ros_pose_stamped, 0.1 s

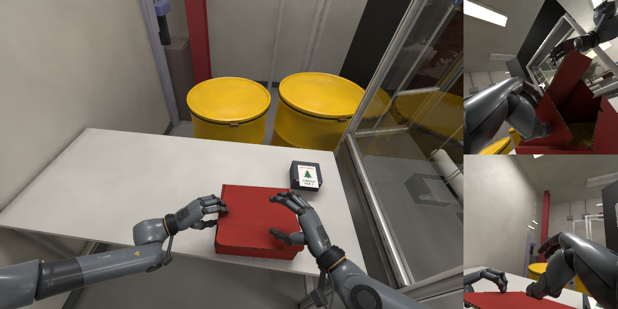R 399 -73 276, 46 74 -50, 72 2 69, 67, tips 17 5 124, 27 89 125, 6 89 125, -16 89 121. L 444 88 153, 36 -74 -57, -39 44 -81, 41, tips 17 -18 123, 26 -76 125, 6 -74 124, -15 -69 121. Base. Head 7 46. Camera 130 10 769, 69 8 -72, 12 -99 0
right_pose: {position: {x: 0.3986, y: -0.0729, z: 0.2760}, orientation: {x: -0.490, y: -0.713, z: -0.501, w: 0.025}}
right_gripper: {position: 0.0671}
right_thumb: {thumb_x: 0.0168, thumb_y: 0.0050, thumb_z: 0.1238}
right_index: {index_x: 0.0274, index_y: 0.0887, index_z: 0.1251}
right_middle: {middle_x: 0.0056, middle_y: 0.0885, middle_z: 0.1247}
right_ring: {ring_x: -0.0163, ring_y: 0.0887, ring_z: 0.1213}
left_pose: {position: {x: 0.4437, y: 0.0876, z: 0.1531}, orientation: {x: -0.266, y: 0.845, z: -0.459, w: 0.067}}
left_gripper: {position: 0.0406}
left_thumb: {thumb_x: 0.0168, thumb_y: -0.0181, thumb_z: 0.1232}
left_index: {index_x: 0.0262, index_y: -0.0762, index_z: 0.1247}
left_middle: {middle_x: 0.0056, middle_y: -0.0743, middle_z: 0.1241}
left_ring: {ring_x: -0.0146, ring_y: -0.0692, ring_z: 0.1211}
base: {forward: 0.0000, left: 0.0000, turn_left: 0.000}
head: {pan: 0.119, tilt: 0.800}

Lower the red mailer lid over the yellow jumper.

right_pose: {position: {x: 0.3892, y: -0.0415, z: 0.2789}, orientation: {x: -0.445, y: -0.752, z: -0.487, w: -0.005}}
right_gripper: {position: 0.0751}
right_thumb: {thumb_x: 0.0168, thumb_y: 0.0007, thumb_z: 0.1238}
right_index: {index_x: 0.0279, index_y: 0.0919, index_z: 0.1250}
right_middle: {middle_x: 0.0056, middle_y: 0.0928, middle_z: 0.1247}
right_ring: {ring_x: -0.0163, ring_y: 0.0925, ring_z: 0.1213}
left_pose: {position: {x: 0.4439, y: 0.0871, z: 0.1528}, orientation: {x: -0.266, y: 0.845, z: -0.460, w: 0.067}}
left_gripper: {position: 0.0389}
left_thumb: {thumb_x: 0.0172, thumb_y: -0.0187, thumb_z: 0.1232}
left_index: {index_x: 0.0260, index_y: -0.0750, index_z: 0.1246}
left_middle: {middle_x: 0.0056, middle_y: -0.0737, middle_z: 0.1242}
left_ring: {ring_x: -0.0149, ring_y: -0.0691, ring_z: 0.1211}
